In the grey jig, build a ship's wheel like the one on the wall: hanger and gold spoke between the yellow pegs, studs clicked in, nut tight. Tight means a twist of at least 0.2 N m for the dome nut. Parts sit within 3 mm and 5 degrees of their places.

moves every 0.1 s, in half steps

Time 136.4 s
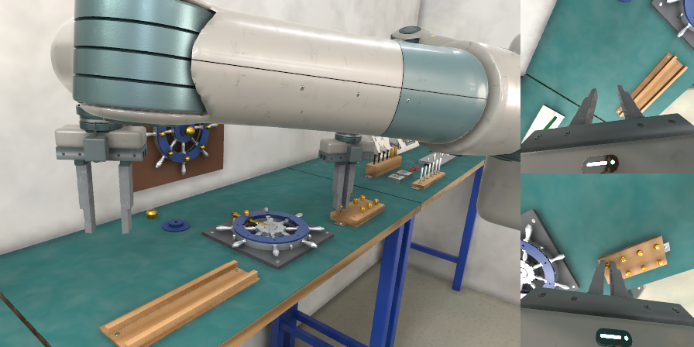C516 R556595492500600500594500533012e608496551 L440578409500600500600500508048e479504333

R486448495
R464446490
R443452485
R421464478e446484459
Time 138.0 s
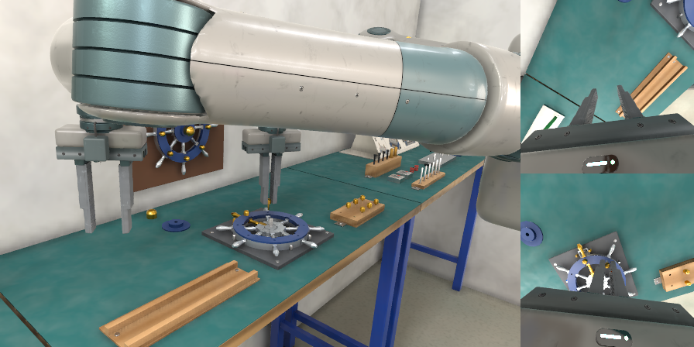C516 R510590480500600500594500533012e578499526 L440578409500600500600500508048e479504333

hold
R502498500
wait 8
R502502500
R502506500
R502514500
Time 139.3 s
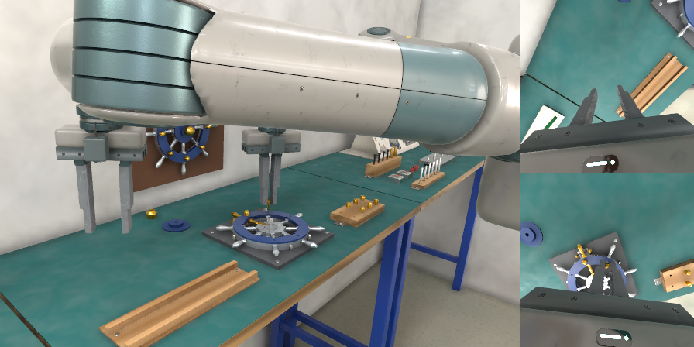C516 R510591480500600500594500533012e578499525 L440578409500600500600500508048e479504333

R502518500
R502522500
R504522500
R504516500
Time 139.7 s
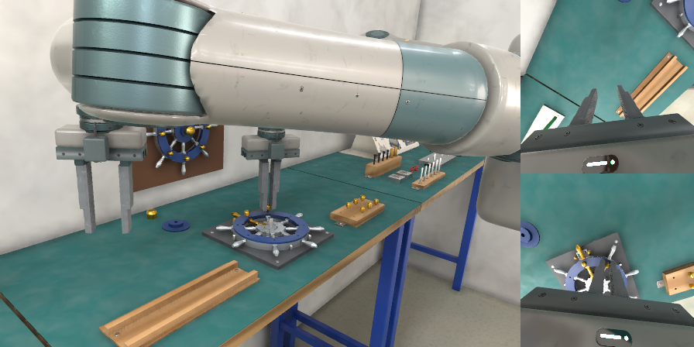C516 R510594480500600500594500533012e577501525 L440578409500600500600500508048e479504333

hold
hold
hold
hold
R502498500500502500510
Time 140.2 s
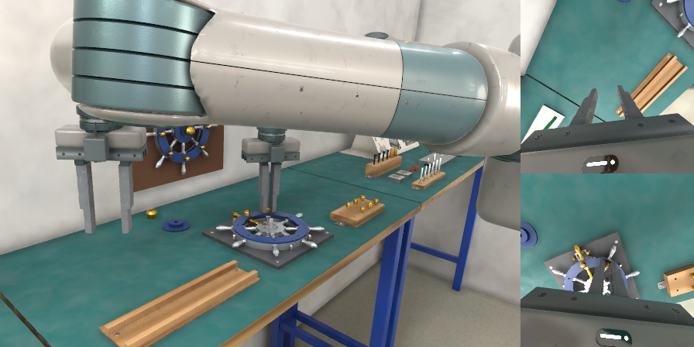C516 R510595480500600500594500533012e577502525 L440578409500600500600500508048e479504333

R502498500500502500508
hold
hold
R502490500
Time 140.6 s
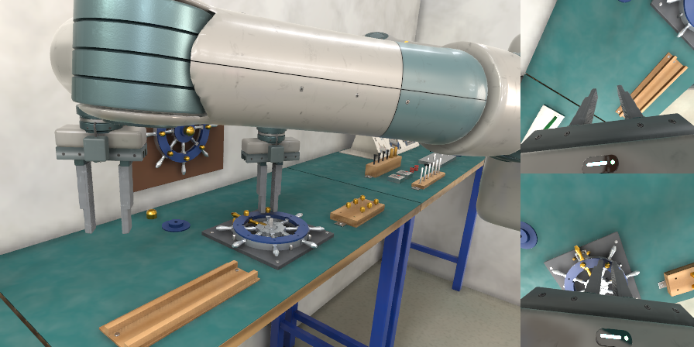C516 R510595480500600500595500532020e577502525 L440578409500600500600500508048e479504333

R504480500
R514468505
R534460510
R557460519
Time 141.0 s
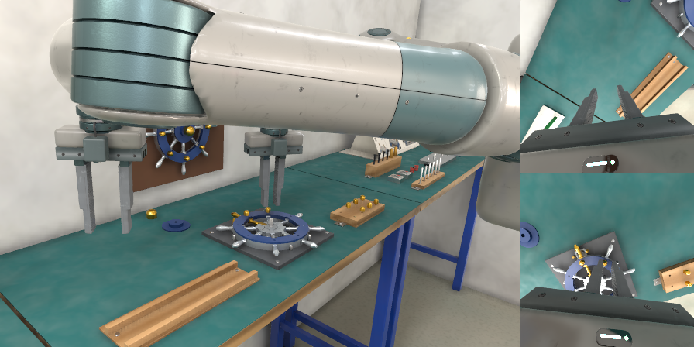C516 R512591481500600500595500532020e579499527 L440578409500600500600500508048e479504333

R581468528
R598478537
R612486541
R620492544e583476570
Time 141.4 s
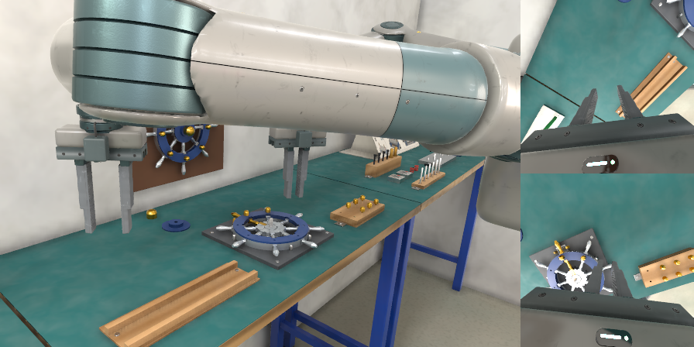C516 R525587486500600500595500532020e589494536 L440578409500600500600500508048e479504333

R628496546e589478568
R632500546e595484568
R634504548e601488567
R630512546
